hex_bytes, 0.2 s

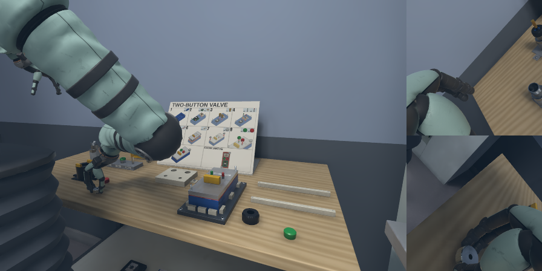R -352 303 649, 0 100 0, -92 0 40, 18, tips 13 22 105, 20 53 105, 5 54 106. L -637 -7 903, 0 100 0, -41 0 -91, 81, tips 13 10 103, 18 -89 104, 3 -90 105. Base. Camera 321, -1 21 98, 100 3 0

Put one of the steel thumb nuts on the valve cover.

7FB80269F802801768F3980780C7F87FC7F27F8800800800800800800800800800000800800800800800800800800800800800800
